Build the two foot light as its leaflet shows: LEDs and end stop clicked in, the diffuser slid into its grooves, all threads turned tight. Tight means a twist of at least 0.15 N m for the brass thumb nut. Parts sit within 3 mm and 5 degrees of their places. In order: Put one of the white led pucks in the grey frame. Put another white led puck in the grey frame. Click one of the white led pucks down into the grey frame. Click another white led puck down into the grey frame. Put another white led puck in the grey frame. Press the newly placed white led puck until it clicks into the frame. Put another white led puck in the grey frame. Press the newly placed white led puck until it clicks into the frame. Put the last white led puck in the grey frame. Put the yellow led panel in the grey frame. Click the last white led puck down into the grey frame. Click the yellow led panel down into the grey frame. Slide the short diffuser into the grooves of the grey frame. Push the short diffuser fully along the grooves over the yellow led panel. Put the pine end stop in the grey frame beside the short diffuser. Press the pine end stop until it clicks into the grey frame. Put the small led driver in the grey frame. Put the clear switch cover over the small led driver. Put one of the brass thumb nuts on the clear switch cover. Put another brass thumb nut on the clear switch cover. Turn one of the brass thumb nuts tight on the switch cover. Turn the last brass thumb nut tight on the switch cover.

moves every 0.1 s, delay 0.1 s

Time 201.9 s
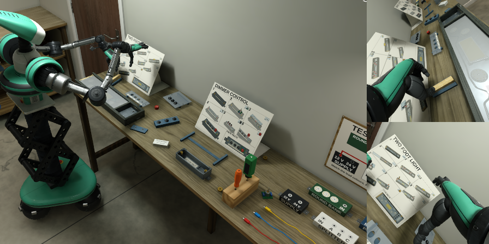C538 R435764748527594521541469586096t515464606i521629607m504630608r487631604l470623586e390771648 L385807784500600500415500553020t515478624i515429625m506456574r490460566l479461560e285777798

hold
L500500500
hold
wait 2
L499508501
L498518502
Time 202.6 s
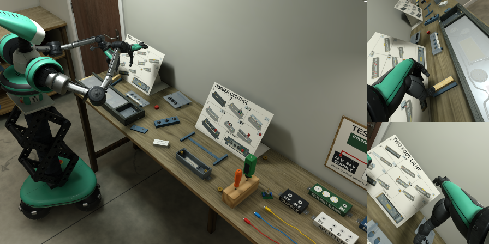C538 R435764748527594521541469586096t515464606i521629607m504630608r487631604l470623586e390771648 L385807784500600500415500553020t515478624i515429625m506456574r490460566l479461560e285777798

L497526502
L498528501
L499525501
L500519500
L500514500
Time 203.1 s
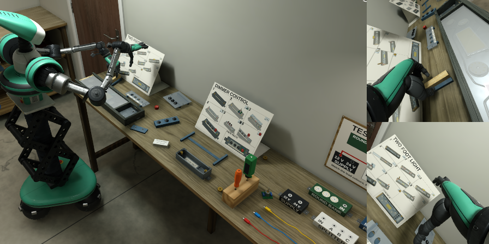C538 R435764748527594521541469586096t515464606i521629607m504630608r487631604l470623586e390771648 L384821785500600500415500553020t515478624i515429625m506456574r490460566l479461560e283782796

L500510500
L500505500
hold
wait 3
L499500500500500501500t500495500i500504500
L499501499
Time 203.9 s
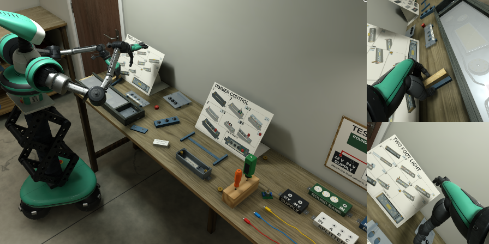C538 R435764748527594521541469586096t515464606i521629607m504630608r487631604l470623586e390771648 L384824785500600500415500553020t515478624i515429625m506456574r490460566l479461560e283784795

Li500505500
Lt500497500i500505500
Lt500497500i500505500
Lt500497500i500505500
Lt500497500i500505500
